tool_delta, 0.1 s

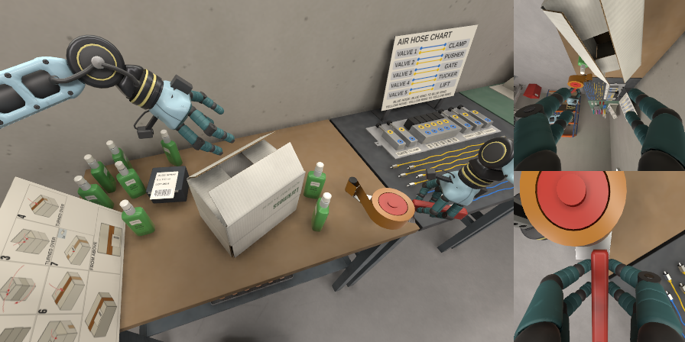R 472 560 347, -19 98 5, 26 1 97, 15, tips 19 -15 131, 19 17 131, -19 17 131, -19 -15 130. L -84 306 380, 67 71 21, -30 1 95, 79, tips 18 48 131, 19 -48 131, -19 -48 131, -19 47 131. Base. Head 0 49. Camera 703, -1 76 65, 100 1 0

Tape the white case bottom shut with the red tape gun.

R506492495499501500485t500522489i500467481m500468482r500530483 L505496491500499500501t500500500i500500500m500500500r500500500 B483530479 E500500
